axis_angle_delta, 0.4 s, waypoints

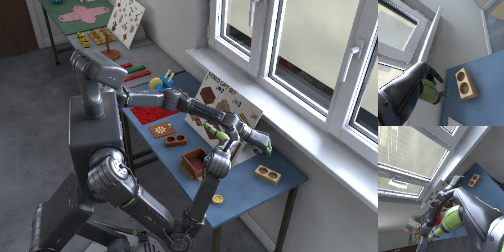R 444 -74 410, -15 99 3, 88 15 -44, 96, tips 15 -12 123, 21 106 124, 4 106 125, -13 107 122, -28 104 102. L 689 39 124, 39 14 -91, -74 64 -22, 12, tips 15 -27 124, 15 -65 126, 6 -44 74, -10 -40 66, -22 -39 60. Base. Camera 106 -1071 1268, 17 76 -63, 97 -22 0

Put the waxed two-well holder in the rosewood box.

right position: 0.0 -0.1 0.0; rotation: -0.85 -0.32 0.42 0.1
left position: 2.4 -3.4 -5.4; rotation: 0.90 0.05 -0.42 17.4; gripper: 1.2; thumb: 0.0 0.0 0.0; index: 0.0 0.0 0.0; middle: 0.0 0.0 0.0; ring: 0.0 0.0 0.0; little: 0.0 0.0 0.0
base: 0.0 0.0 0.0
